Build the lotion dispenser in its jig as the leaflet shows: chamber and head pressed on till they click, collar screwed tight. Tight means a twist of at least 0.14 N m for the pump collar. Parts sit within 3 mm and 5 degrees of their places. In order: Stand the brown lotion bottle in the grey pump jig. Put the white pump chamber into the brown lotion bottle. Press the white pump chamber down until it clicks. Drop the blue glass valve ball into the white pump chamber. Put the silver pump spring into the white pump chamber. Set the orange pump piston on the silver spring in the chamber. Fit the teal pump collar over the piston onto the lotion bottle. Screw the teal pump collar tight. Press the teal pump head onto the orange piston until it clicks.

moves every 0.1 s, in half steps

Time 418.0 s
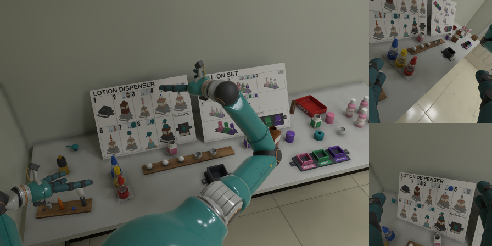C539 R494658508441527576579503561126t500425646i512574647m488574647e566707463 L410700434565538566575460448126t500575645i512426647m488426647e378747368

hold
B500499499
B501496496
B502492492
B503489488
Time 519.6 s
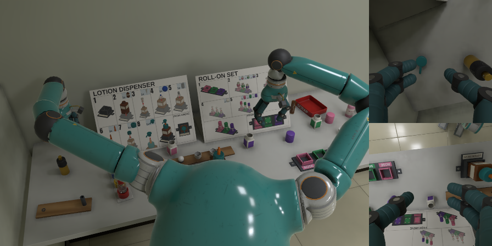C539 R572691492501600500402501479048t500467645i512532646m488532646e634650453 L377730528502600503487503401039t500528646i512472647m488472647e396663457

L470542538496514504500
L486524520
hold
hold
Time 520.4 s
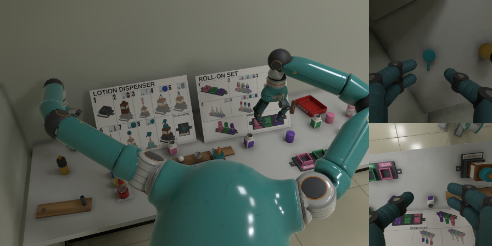C539 R572691492501600500402501479048t500467645i512532646m488532646e634650453 L372737535500600500479500402039t500528646i512472647m488472647e398668465

L499546501
L500560503500502500500
L500562503500502500500
L501552501
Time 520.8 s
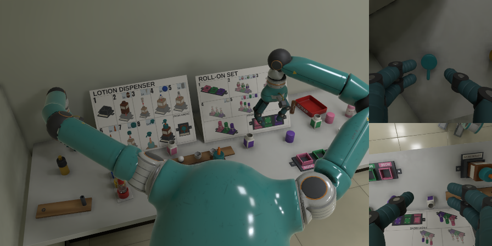C539 R572691492501600500402501479048t500467645i512532646m488532646e634650453 L372749535500600500477500403039t500528646i512472647m488472647e398672467

L500540500
L500530500
L499522501
L500512500
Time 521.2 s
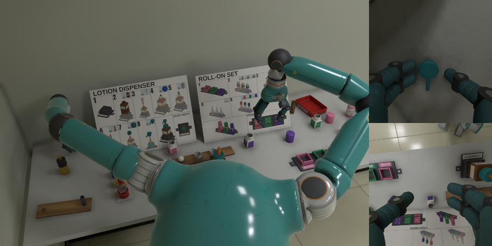C539 R572691492501600500402501479048t500467645i512532646m488532646e634650453 L372756535500600500477500403039t500528646i512472647m488472647e399674469

hold
hold
hold
L501500501t500494500i500506500m500505500
L501502501
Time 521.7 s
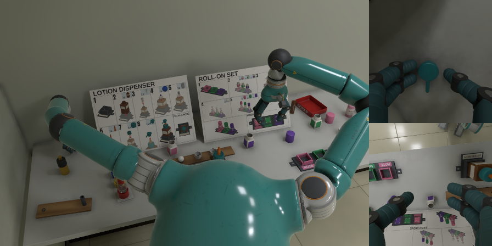C539 R572691492501600500402501479048t500467645i512532646m488532646e634650453 L372757535500600500477500403035t500526646i512475647m488474647e399674469

Lt500494500i500506500m500505500
Lt500494500i500506500m500505500
Lt500494500i500506500m500505500
Lt500494500i500506500m500505500
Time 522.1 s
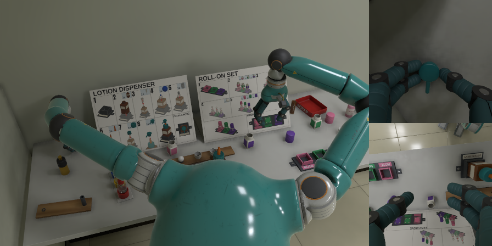C539 R572691492501600500402501479048t500467645i512532646m488532646e634650453 L372757535500600500477500403023t500520646i512480647m488480647e399675469

Lt500499499i500501499m500505500
Lt500500499m500505500
Lt500494498i500506498m500502499
Lt500489497i500508498m500504498
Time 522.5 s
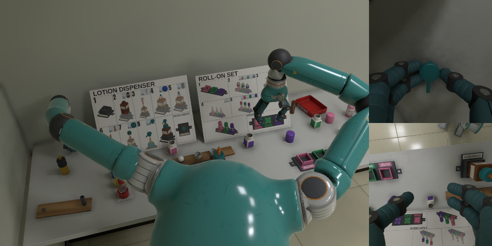C539 R572691492501600500402501479048t500467645i512532646m488532646e634650453 L372757535500600500477500403022t500520646i512480647m488482647e399675469

Lt500488496i500508498
Li500509498m500505498
Lt500490497
Lt500491497m500506498
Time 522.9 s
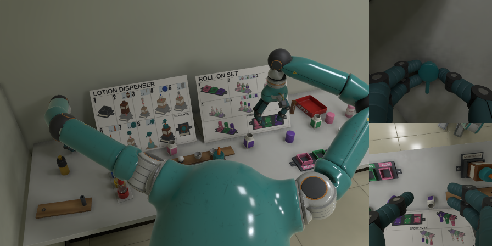C539 R572691492501600500402501479048t500467645i512532646m488532646e634650453 L372757535500600500477500403021t500518646i512480647m488481647e399675469

hold
hold
L501468499
L501434499
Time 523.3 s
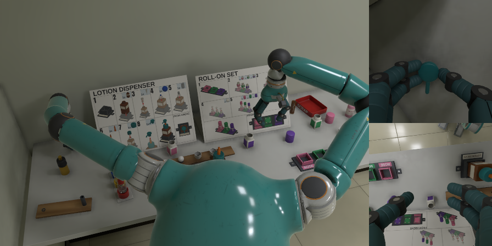C539 R572691492501600500402501479048t500467645i512532646m488532646e634650453 L372755535500600500477500403021t500518646i512480647m488481646e399673468

L500408497
L504398496500504500500
L517394494500520500500
L534398489500540500500
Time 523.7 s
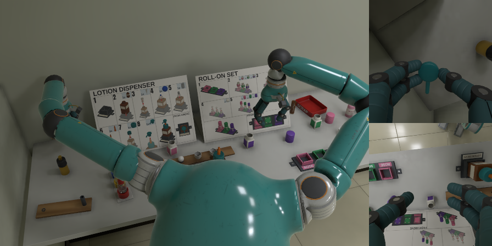C539 R572691492501600500402501479048t500467645i512532646m488532646e634650453 L375730534500600500467500405021t500518646i512480647m488481646e398667463

L548406483500556500500t500489497i500511497m500507498
L557410480500568500500t500488496i500512496m500508497
L565418480500574500500
L571426478499576501500
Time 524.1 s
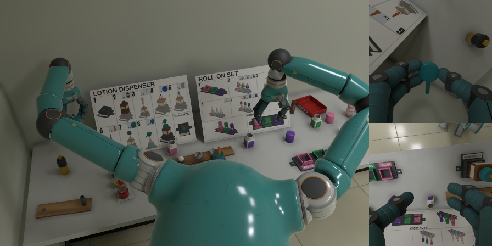C539 R572691492501600500402501479048t500467645i512532646m488532646e634650453 L388711530500600500425500434020t500518646i512480647m488482646e397661456

L579438475499576501500e494494480
L586452473500574500500
L592468473501574499500t500489496i500510497m500506498
L596482469500574500500t500488496i500511497m500507498
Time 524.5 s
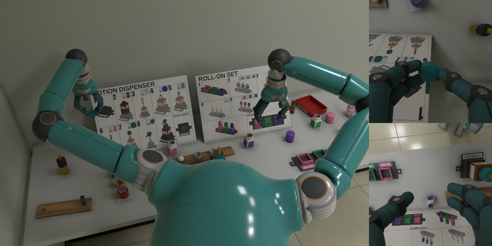C539 R572691492501600500402501479048t500467645i512532646m488532646e634650453 L404702525500600501402500478020t500518646i512480647m488482646e396659452

L602490469500574500500t500488495i500512496
L605496469500574500500
L606500468500574500500
L606502468500572500500
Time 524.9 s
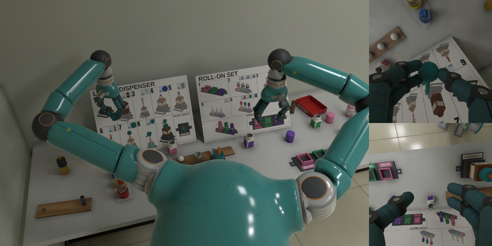C539 R572691492501600500402501479048t500467645i512532646m488532646e634650453 L430701518500600501408499540020t500518646i512480647m488482646e396659451

L606502468500572500500
L606502468499572499500
L605500466499572499500
L603500468500572500500t500490497i500511497m500507498
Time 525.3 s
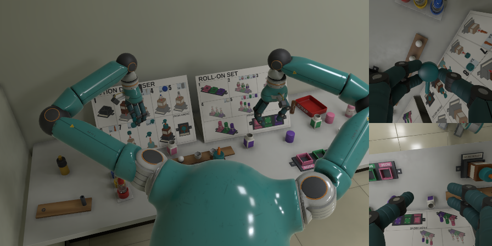C539 R572691492501600500402501479048t500467645i512532646m488532646e634650453 L453701511500600500443500582020t500518646i512480647m488482646e398660459

L606500468500572500500t500491497i500510497m500505498
L606500468500572500500
L605500469499572499500e547504575
L605500469499572499500e556500576
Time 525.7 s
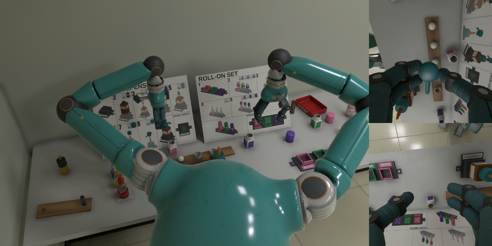C539 R572691492501600500402501479048t500467645i512532646m488532646e634650453 L476701504500600500495500600021t500518646i512480647m488482646e406662475

L606500468500574500500e565502579
L605500466500574500500
R500500500 L605500466499572499500
L605500469500572497500
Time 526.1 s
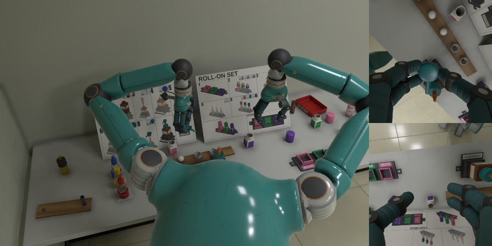C539 R572691492501600500402501479048t500467645i512532646m488532646e633650453 L499701497499600500549500587021t500518646i512480647m488482646e424662493

L600502471501572499500e602504560
L598504470501572499500e602502548
R500500500 L591510472499570499500e593496534
L582518475499566499500e583494524
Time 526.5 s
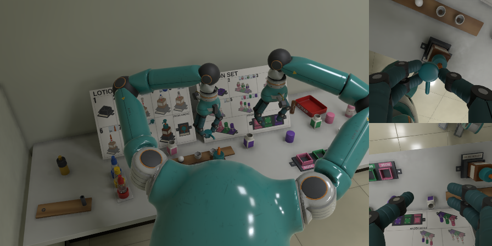C539 R572691492501600500402501479048t500467645i512532646m488532646e633650453 L520702491499600500587501550021t500518646i512480647m488482646e446663504

L565524480501554499500e568504517
L548532486501540499500e551516514
L527522493500520497500
L508508497
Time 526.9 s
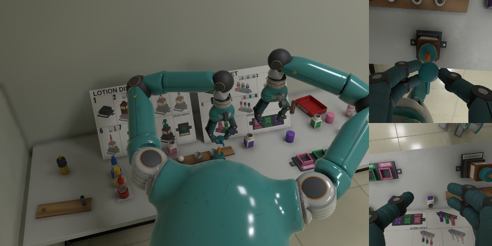C539 R572691492501600500402501479048t500467645i512532646m488532646e633650453 L529707488500600500596500527021t500518646i512480647m488482646e458664507

L499500499500500500500
hold
hold
L497508500507500501500
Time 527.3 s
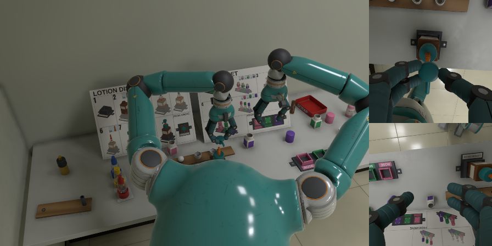C539 R572691492501600500402501479048t500467645i512532646m488532646e633650453 L528708488500600501596500527021t500518646i512480647m488482646e458664508

L493516501513498501500
L494518500510498501500
L497516500
L500516500
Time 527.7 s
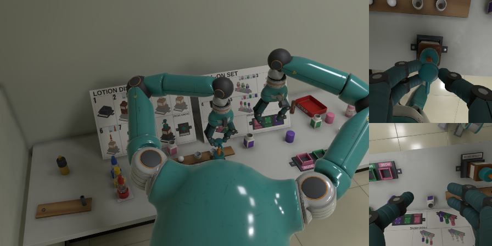C539 R572691492501600500402501479048t500467645i512532646m488532646e633650453 L527711488499600507596500527021t500518646i512480647m488482646e458665508

L500516500
L500510500
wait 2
Lt500488496i500512496m500507498
L501506501t500479491i500519493m500514495
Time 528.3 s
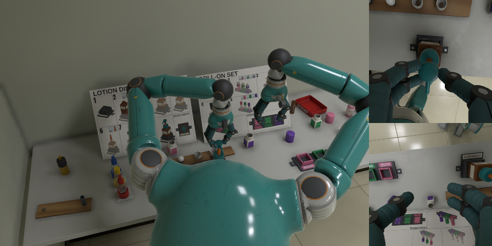C539 R572691492501600500402501479048t500467645i512532646m488532646e633650453 L527713488499600506596500527021t500518646i512480647m488482646e458666508

L500512503t500470484i500526488m500522491
L499514501i500527488
L499516501501500501500t500469483i500528487m500523490
L499520501t500467481i500531486m500525489
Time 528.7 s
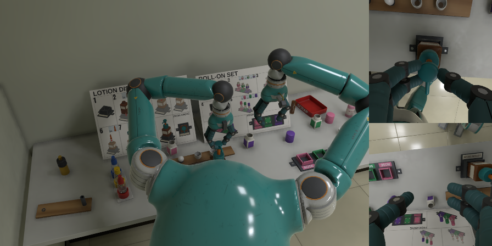C539 R572691492501600500402501479048t500467645i512532646m488532646e633650453 L528715488499600507596499527018t500517645i512480647m488483646e458667508

L499522501t500464478i500534483m500528487
L499522501t500462476i500535482m500529486
L497524503t500462475i500534483
L497524503
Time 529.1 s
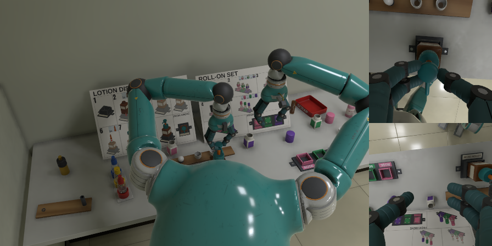C539 R572691491501600500402501479048t500467645i512532646m488532646e633650453 L528716488499600508596499527018t500516645i512480647m488483645e458668508

hold
hold
L497524503
L497526503
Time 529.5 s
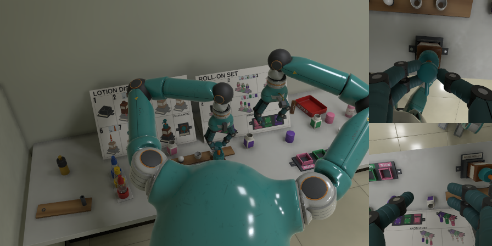C539 R572691491501600500402501479048t500467645i512532646m488532646e634650453 L528716488499600507596499527018t500516644i512480647m488483645e458668508

L497528503
L497524503
L499526504
L499528504
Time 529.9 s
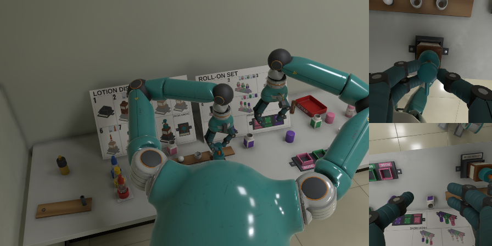C539 R572691491501600500402501479048t500467645i512532646m488532646e633650453 L528717488499600507596499527018t500516644i512480647m488483645e458669508

hold
L496528504
hold
hold
L499498504t500470484i500527489m500523491
